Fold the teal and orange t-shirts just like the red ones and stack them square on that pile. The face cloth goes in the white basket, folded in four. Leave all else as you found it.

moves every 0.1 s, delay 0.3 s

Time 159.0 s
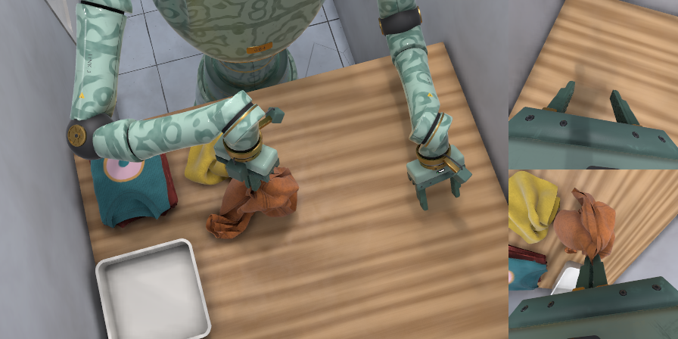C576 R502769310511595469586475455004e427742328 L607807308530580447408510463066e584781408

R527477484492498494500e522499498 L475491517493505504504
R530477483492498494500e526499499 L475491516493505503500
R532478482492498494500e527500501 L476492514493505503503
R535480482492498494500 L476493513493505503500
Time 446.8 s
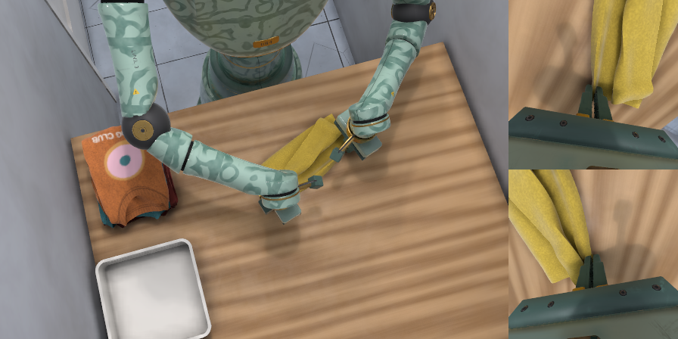C576 R516824311503600505553503415003e450750335 L560824345496600499444499583006e591779412

R491470489493505497500 L502471477492506497500
R491472488493505497500 L501472476492506497500
R492472486492506497500 L501472474492506497500e498494482
R493473485492506497500 L501473474492506498500e497493482
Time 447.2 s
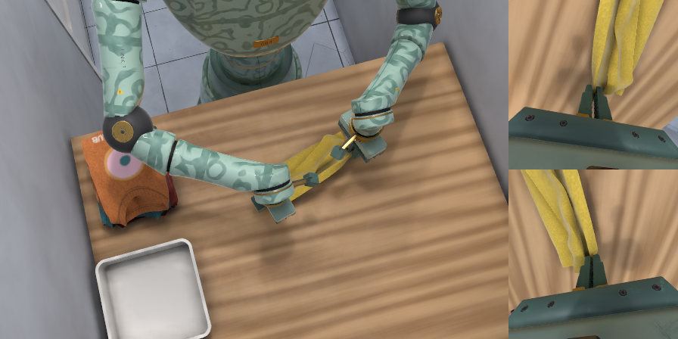C576 R513812309505600499549497413003e443744332 L561812337500599487450511586006e593776407

R495472485492506497500 L502473474493506498500e498492483
R496472485492505497500 L503472475493505497500
R498472486493505497500 L503472476493504497500
R499472486494504497500 L504472476494504497500
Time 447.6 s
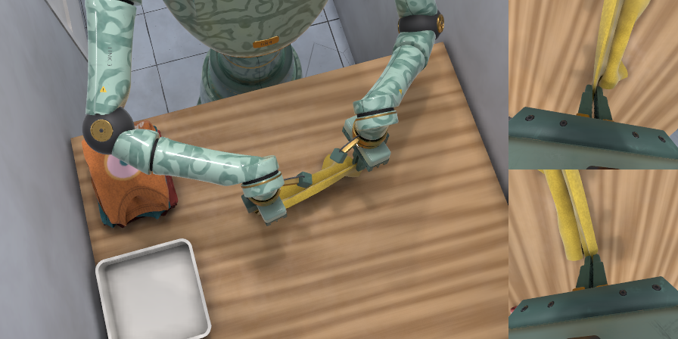C576 R509800303509599488541485410003e436739330 L561800327501597476458522588006e593773400

R500471485494504497500 L504471476495503497500
R500471484493504497500 L504471477495503497500
R501471484493504497500 L504471478495503498500
R501471484494503497500 L505471478495503498500
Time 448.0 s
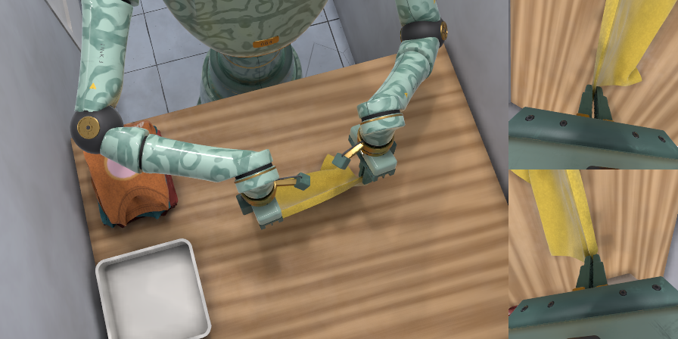C576 R509788297512597477535475410003e432734328 L562789316503595468465531588006e593768392

R502471483494503497500 L505471477495503497500
R502472482493504497500 L505472477495503497500
R503472482493504497500 L505471477495503497500
R504472482494503497500 L505472478496503497500
